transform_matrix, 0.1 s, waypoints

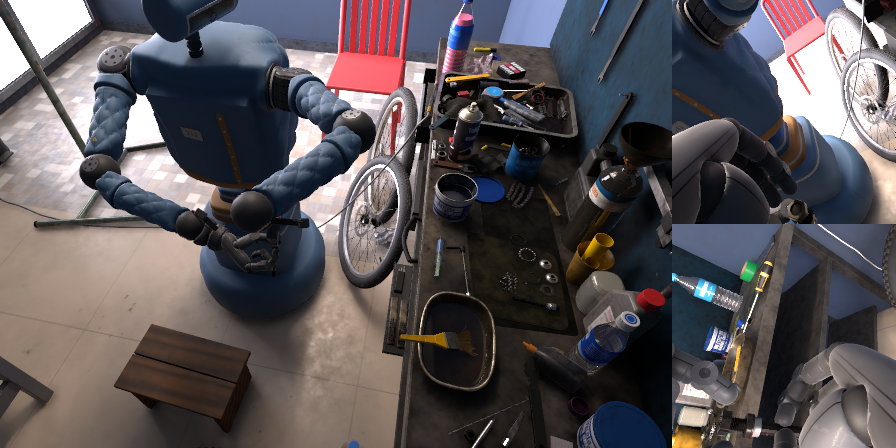R 506 312 85, -42 91 3, 81 39 -44, 0, tips 18 36 107, 24 52 109, 6 45 63, -14 43 56. L 508 308 145, -1 -1 -100, 96 27 -1, 24, tips 17 -26 123, 25 -67 124, 6 -67 124, -13 -40 67. Camera 1057 563 876, -63 -13 -76, -20 98 0
right matrix: 0.411 0.808 -0.423 0.506 0.160 0.393 0.906 0.312 0.898 -0.440 0.032 0.085; gripper: 0.000; thumb: 0.018 0.036 0.107; index: 0.024 0.052 0.109; middle: 0.006 0.045 0.063; ring: -0.014 0.043 0.056
left matrix: -0.275 0.962 -0.005 0.508 0.962 0.274 -0.011 0.308 -0.009 -0.008 -1.000 0.145; gripper: 0.024; thumb: 0.017 -0.026 0.123; index: 0.025 -0.067 0.124; middle: 0.006 -0.067 0.124; ring: -0.013 -0.040 0.067

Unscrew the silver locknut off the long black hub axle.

right matrix: 0.409 0.808 -0.423 0.505 0.160 0.393 0.906 0.311 0.898 -0.438 0.032 0.086; thumb: 0.024 0.051 0.101; index: 0.023 0.033 0.091; middle: 0.006 0.044 0.063; ring: -0.013 0.042 0.056
left matrix: -0.058 0.998 0.003 0.508 0.998 0.058 -0.002 0.309 -0.002 0.003 -1.000 0.148; index: 0.026 -0.067 0.124
